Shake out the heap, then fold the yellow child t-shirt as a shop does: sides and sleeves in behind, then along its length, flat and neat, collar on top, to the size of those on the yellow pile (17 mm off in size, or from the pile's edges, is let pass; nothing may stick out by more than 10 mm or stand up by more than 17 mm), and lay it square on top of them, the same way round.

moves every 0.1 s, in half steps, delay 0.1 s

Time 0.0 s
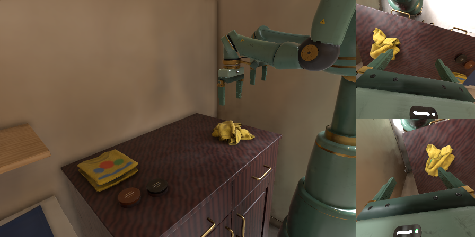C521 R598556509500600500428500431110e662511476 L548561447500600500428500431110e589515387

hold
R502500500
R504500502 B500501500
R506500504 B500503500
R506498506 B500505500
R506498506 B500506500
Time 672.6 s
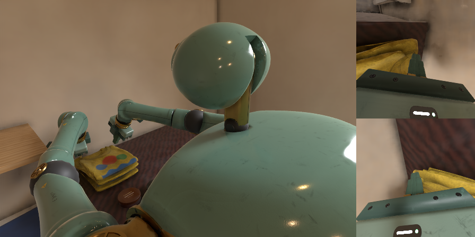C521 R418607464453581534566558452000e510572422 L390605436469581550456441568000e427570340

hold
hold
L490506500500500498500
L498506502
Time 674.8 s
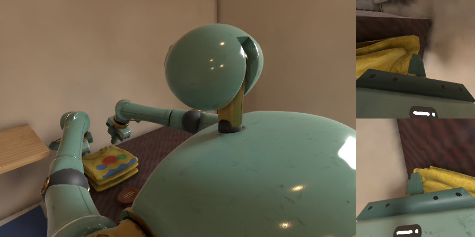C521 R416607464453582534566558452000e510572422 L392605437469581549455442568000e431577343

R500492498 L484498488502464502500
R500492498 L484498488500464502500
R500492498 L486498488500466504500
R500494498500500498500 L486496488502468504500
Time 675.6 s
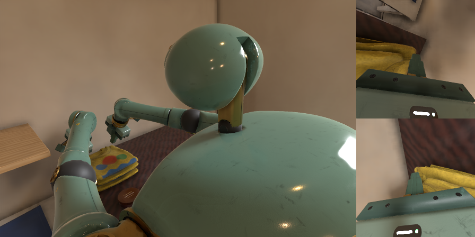C521 R416606463454582534566557452000e509570421 L386606434451580535435440547000e435573346

R500506498 L492508496
R500506498 L492506496
R500506500 L496506496
R500506500 L500506498
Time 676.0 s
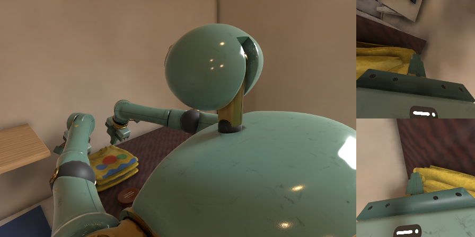C521 R416608463454582534566557452000e509571421 L384608433451580535435440547000e435574346

R500506498 L500506498
R502506498 L502506500
R502506500 L502506498
R502504500 L502506500
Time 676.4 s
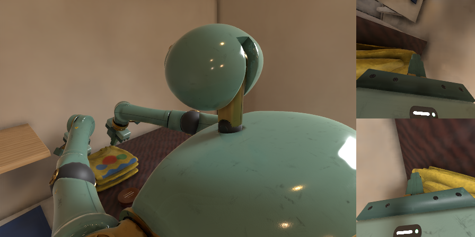C521 R416609463454582534566557452000e509572421 L384609433451580535435440547000e435574346

hold
R500500498
hold
hold
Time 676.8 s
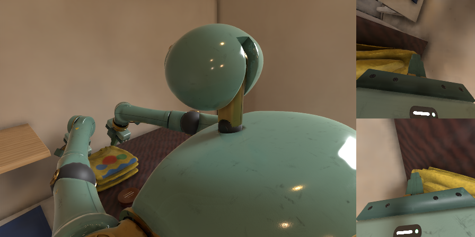C521 R416610463454582534566557451000e509572421 L384610433451580535435440547000e435575346

R502498500
R502500500
R502502500 L500502498
R500504498 L500504498
R500504498 L500506498
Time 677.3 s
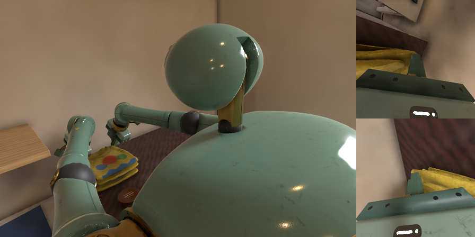C521 R416610463454582534566557451000e509572421 L384610433451580535435440547000e435575346

R502504498
R502502500
hold
hold
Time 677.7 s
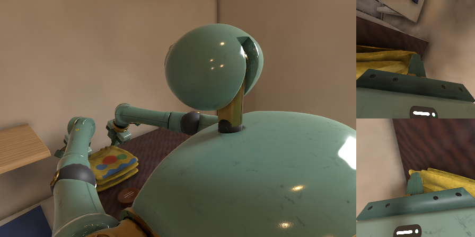C521 R416611463454582534566557452000e509573421 L384611433451580535435440547000e435575346

L502500500
hold
hold
R500500498 L502500498
R500502498 L502502498
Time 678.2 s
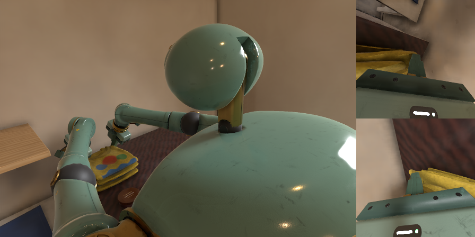C521 R416611463454582534566557452000e509573420 L384611433451580535435440547000e435575346

R502504496 L502502498
L502502500
R500502498
hold
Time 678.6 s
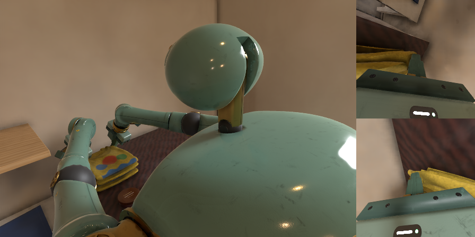C521 R416611463454582534566557452000e509573421 L384612433451580535435440547000e435576345

hold
L502502500
L504502500
R498500496 L506502502
R496500492 L508502504
R494502490 L510502508
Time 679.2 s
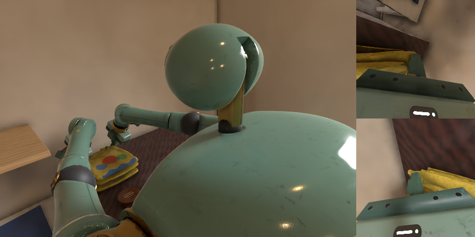C521 R415611463454582534566557452000e509573420 L384612433451580535435439547000e435576346

R494502492 L512502508
R496500492 L512502508
R494502492 L510504506
L506504504
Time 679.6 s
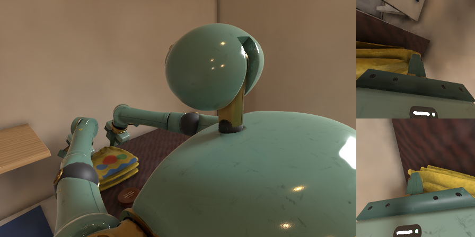C521 R415611462454582534566557452000e508573420 L386612434450580535435439546000e437575347

L504504502
hold
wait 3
R498502496 L504504502
R494502492 L506504502
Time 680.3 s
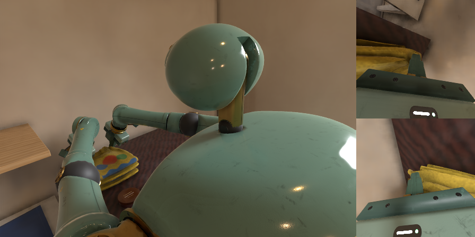C521 R414611461454582534566557452000e508573419 L387612435451580535435439547000e437574347

R494502490 L508502504
R494500492 L506502504
R496496496 L504498502
R498490498 L502492500
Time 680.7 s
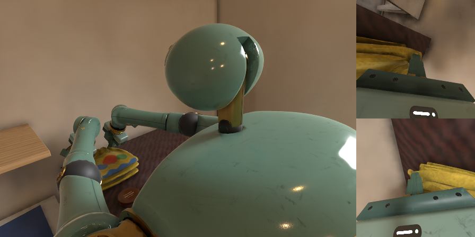C521 R413611460454582534566557452000e507573418 L388612435451580535435440547000e438574348

R500488498 L502488500
R502484498 L502482500
R504480496 L506478498
R506476494 L506474496
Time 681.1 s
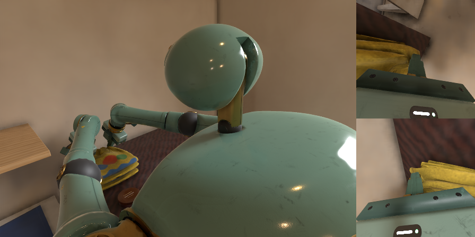C521 R413610459454582534566557452000e507572418 L388610436451580535435440547000e438573348

R506474492 L508474494
R506472492 L508472494
R506472492 L510474494
R504474492 L508476494
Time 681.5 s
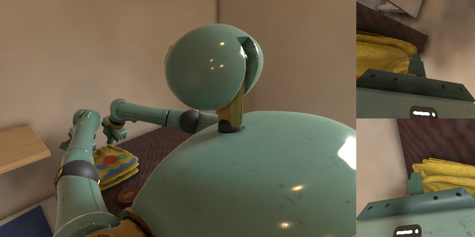C521 R414604458454582534566557451000e508571420 L389604435451580535435440547000e437574347

R504486496 L506484496
R502494498
hold
hold
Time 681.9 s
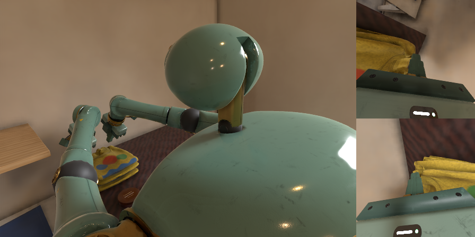C521 R414601457454582534566557451000e509570421 L390601434451580535435440547000e436574347

R516484484496502494540 L518486486496504494540
R531470467492502488540 L533472469492506488540
R539462459490504486540 L539464459490506486540
R539464457490504486540 L537464459488506486540
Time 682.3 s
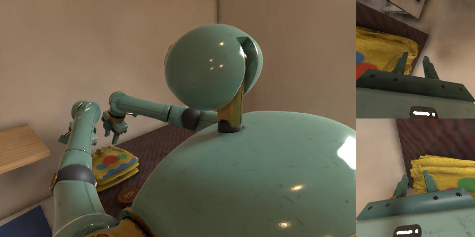C521 R417598454457585532568553449040e510569422 L394599432455583534434444550040e435576346

R537464459490506486540e506474508 L537466461488508486540
R537464459488506484529 L539466461488508486531
R537462457488504484500 L541464459488506484500
R535466461490504484500 L539466461488506486500
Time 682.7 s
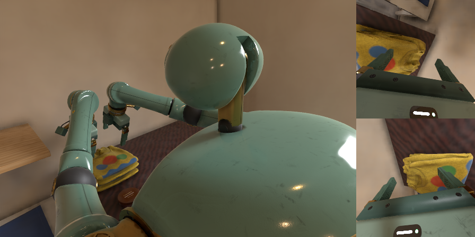C521 R426590445468591526571541442109e511564424 L403590422466590529432456558110e435577345

R523478475494502490500 L523478475492504492500
hold
R502498498498500498500 L502500498498500498500
hold
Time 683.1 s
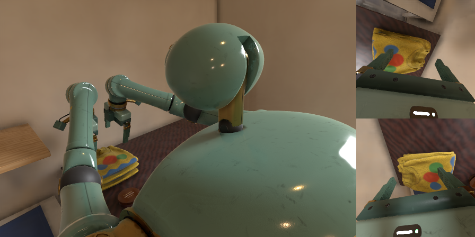C521 R430587441474594523572535440109e512561424 L407587418472592526431462562110e438578347

hold
L500498498
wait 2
L498498498
hold
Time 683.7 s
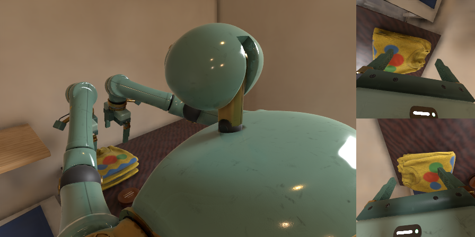C521 R430587441474594522572534440109e511561424 L407587418472593525431462562110e438577347

hold
hold
R516512484494502498460 L520512488498502492460e498516496
R531526467488504496460 L537526473494504486460e500534492
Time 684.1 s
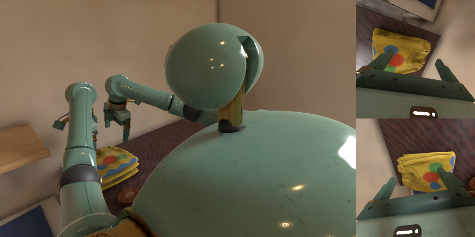C521 R430587440474594522572534440109e511561424 L407587418473593525431463562110e438577347

R537532461484506496460 L543532467494504482460e498540488
R537530459482506494460 L543530469496506482460e473528473
R537530459484506494500 L543530469496506482500e451516461
R537532459484506494500 L543532465494506482500e447508457
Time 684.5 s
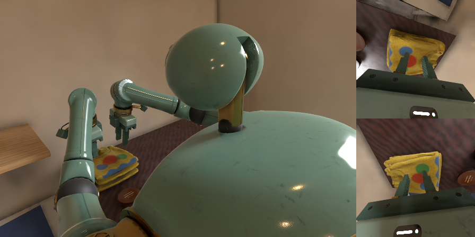C521 R437593433478597512571525434031e517565428 L415593412484596523429473565032e435584343

R537532459482506494500 L545532465492506480500e453504461
R535530461484506494500 L545530467494506480500e461504465
R523530473490504494500 L531530477496504486500e475510475
R510528488 L514528488e490514486
